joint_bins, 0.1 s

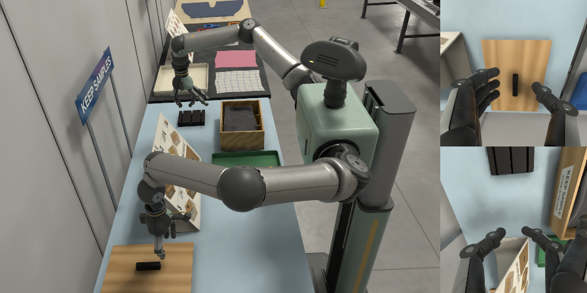R joints 134 45 -148 72 -76 34 -74, 573 -499 203, 1 0 -100, -100 -1 -1, 27, tips 0 -23 145, 23 103 129, 0 22 147, -23 99 132. L joints 119 32 -125 88 -70 25 50, 594 236 138, 0 -2 -100, 6 100 -2, 56, tips 0 41 145, 23 -32 147, 0 -32 147, -23 -32 147. Torso joints 685. Base. Camera 375 959 1052, 3 -80 -60, -100 1 -5

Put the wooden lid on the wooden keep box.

128 128 128 128 128 128 128 54 128 128 128 128 128 128 128 128 128 128 128 128 128 127 124 124 131 130 131 90 128 127 128 128 130 128 128 129 128 128 129 128 128 128 128 128
